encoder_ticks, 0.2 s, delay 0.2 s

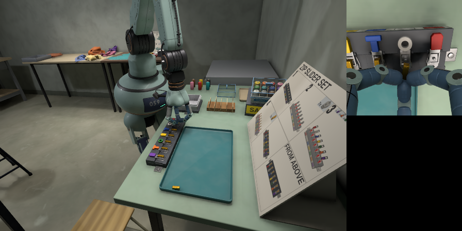R joints 7 27 132 4 13 -107, 336 -42 45, 0 0 -100, -13 99 0, 4, tips 0 -11 133, 9 7 133, -5 3 131. Torso joints 288. Base. Camera 878 -403 433, -75 46 -48, 56 82 -8
2124,2357,3553,2089,2200,826,4,0,-11,133,9,7,133,-5,3,131,288,0,0,2048

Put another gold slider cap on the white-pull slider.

2125,2372,3555,2092,2189,806,0,0,-10,132,7,3,131,-6,3,131,288,0,0,2048
